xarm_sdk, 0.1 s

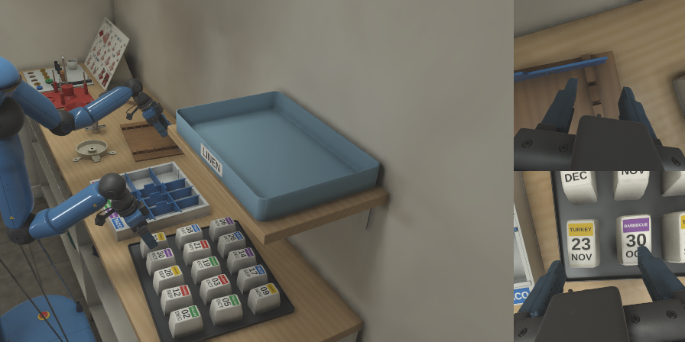R 397 -349 110, 39 0 -92, -1 -100 0, 94. L 707 272 101, 47 -26 -85, -49 -87 0, 55. Base. Camera 21 -1544 1141, 45 71 -54, 86 -51 6
right.set_servo_cartesian([397.2, -349.4, 109.8, -179.9, -22.9, -0.4])
right.set_gripper_position(850)
left.set_servo_cartesian([707.1, 271.8, 101.4, 179.9, -32.2, -29.0])
left.set_gripper_position(497)
base.move(0.0, 0.0, 0.0)

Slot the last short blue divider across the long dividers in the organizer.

right.set_servo_cartesian([397.2, -349.4, 109.7, -179.9, -22.9, -0.4])
left.set_servo_cartesian([732.9, 314.5, 100.9, 179.9, -33.3, -20.0])
